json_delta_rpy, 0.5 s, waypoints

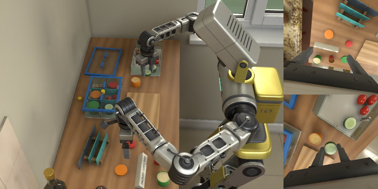R 427 -292 84, 1 0 -100, -73 -68 0, 40. L 469 223 173, 0 0 -100, 0 -100 0, 110. Base. Camera 337 1045 1305, 6 -69 -72, -100 -7 -2

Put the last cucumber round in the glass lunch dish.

{"right": {"position": {"x": -22.7, "y": -91.9, "z": -1.0}, "rotation": {"roll": -0.2, "pitch": 0.2, "yaw": -0.1}, "grip": 0.35}, "left": {"position": {"x": 0.0, "y": 0.0, "z": 0.1}}, "base": {"forward": -0.2, "left": 0.0, "turn_left": 0.0}}
